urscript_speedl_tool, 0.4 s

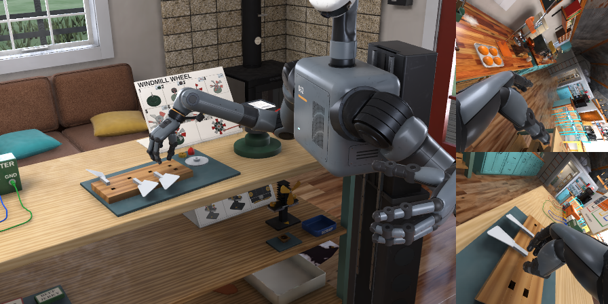R -242 679 1632, -7 100 3, -81 -4 -58, 23, tips 17 27 124, 25 67 125, 6 67 125, -13 40 66. L 223 364 709, -98 1 22, 21 -34 92, 96, tips 17 13 122, 29 -106 124, 6 -107 125, -18 -107 121. Base. Camera 772, -1 38 93, 100 3 0

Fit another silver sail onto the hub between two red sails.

speedl(in_tool([0.042, 0.065, 0.053, 0.08, 0.14, -0.05]), a=5) # right
rq_move(193) # right
set_thumb([0.000, 0.000, 0.000]) # right
set_index([0.000, 0.000, 0.000]) # right
set_middle([0.000, 0.000, 0.000]) # right
set_ring([0.000, 0.000, 0.000]) # right
speedl(in_tool([0.000, 0.000, 0.000, 0.00, 0.00, 0.00]), a=5) # left
rq_move(0) # left
set_thumb([0.000, 0.000, 0.000]) # left
set_index([0.000, 0.000, 0.000]) # left
set_middle([0.000, 0.000, 0.000]) # left
set_ring([0.000, 0.000, 0.000]) # left
set_base([0.000, 0.000, 0.000])
